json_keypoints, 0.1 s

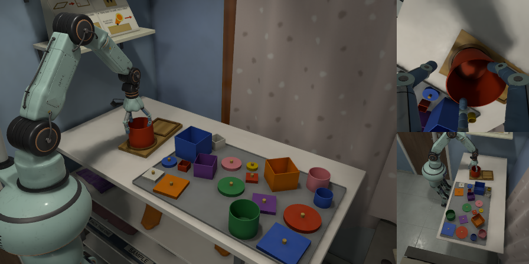R 474 85 135, 0 1 -100, 98 19 1, 104, tips 0 -62 146, 51 31 147, -51 30 147. Base. Camera -371 -966 862, 67 54 -51, 62 -79 -2
{"arm": {"points": [473.8, 83.7, 254.6, 413.3, 73.1, 134.3, 535.3, 96.6, 135.0], "thumb": [0.0, -62.1, 146.3], "index": [50.8, 30.5, 147.1], "middle": [-50.6, 30.3, 146.8]}, "base": [0.0, 0.0, 0.000]}

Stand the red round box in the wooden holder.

{"arm": {"points": [473.7, 83.6, 253.6, 394.9, 69.5, 133.0, 553.8, 100.2, 134.2], "thumb": [0.0, -62.2, 146.3], "index": [96.8, 39.5, 129.1], "middle": [-95.6, 40.3, 129.8]}, "base": [-0.1, -0.1, 0.000]}
